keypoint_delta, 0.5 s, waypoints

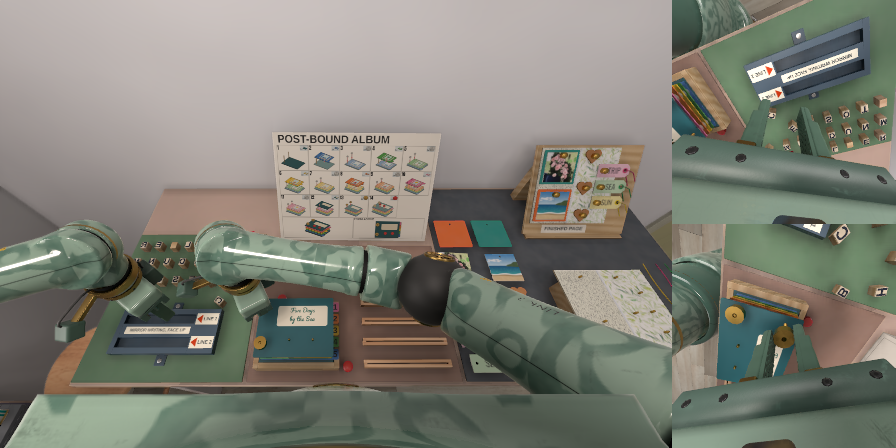R -156 550 196, 0 100 0, -50 0 87, 24. L -341 531 180, -1 100 -1, -84 0 54, 34. Base. Head 0 54. Camera 1472, 0 81 58, 100 0 0

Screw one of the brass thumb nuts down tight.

R503512503489499519513499478 L500500500501500500501500500 B500500500 E501500
